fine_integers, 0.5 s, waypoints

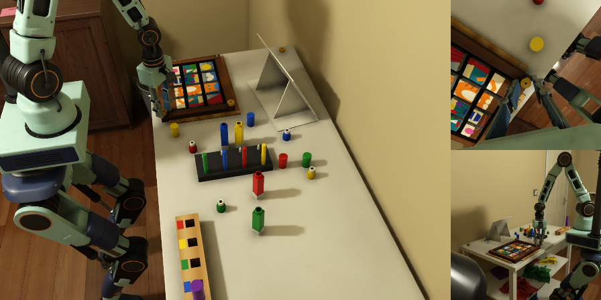R 319 139 852, 0 0 -100, -66 -75 0, 31. Base. Camera 385 -901 1730, 8 68 -73, 99 -17 -4
31933,13932,85169,29405,-10998,34,3091,0,0,0

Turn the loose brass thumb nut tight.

31899,13957,85186,30623,7063,-2,3095,0,-3,0
